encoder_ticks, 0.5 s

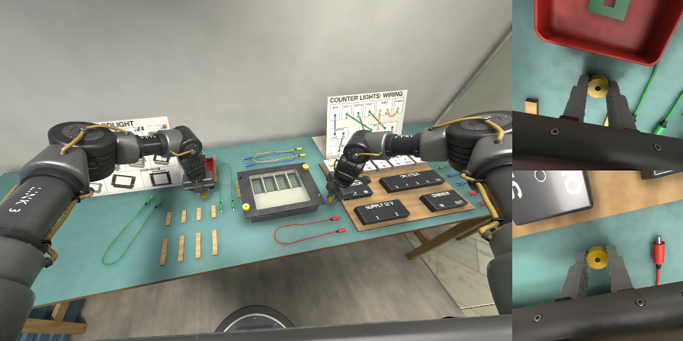R joints 89 36 -124 86 -56 1 42, 543 -337 884, 0 0 -100, -99 -14 0, 23. L joints 84 16 -115 69 -63 4 -27, 592 193 882, -1 0 -100, 15 -99 0, 23. Torso joints 837. Base. Camera 131 -4 1531, 67 -3 -74, -5 -100 0
3061,2458,643,3025,1412,2064,2529,23,3004,2231,742,2831,1328,2096,1744,23,837,0,0,2048

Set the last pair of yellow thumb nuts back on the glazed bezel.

3198,2470,619,3118,1359,2129,2318,18,3108,2239,775,2908,1249,2140,1980,18,838,0,0,2048
